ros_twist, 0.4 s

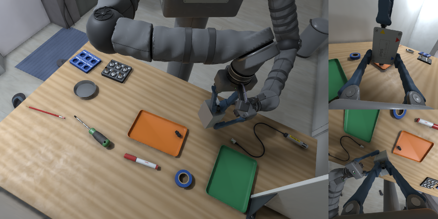R 495 -30 985, -1 2 -100, -4 -100 -1, 14. L 477 -8 882, 17 -98 0, -98 -17 0, 69. Camera 791 -312 1517, -49 16 -86, 16 98 10

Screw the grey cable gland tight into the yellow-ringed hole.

right_twist: {linear: {x: 0.001, y: 0.001, z: 0.000}, angular: {x: -0.04, y: 0.01, z: -2.23}}
right_gripper: {position: 0.010}
left_twist: {linear: {x: 0.000, y: 0.000, z: 0.000}, angular: {x: 0.00, y: 0.00, z: 0.00}}
left_gripper: {position: 0.059}
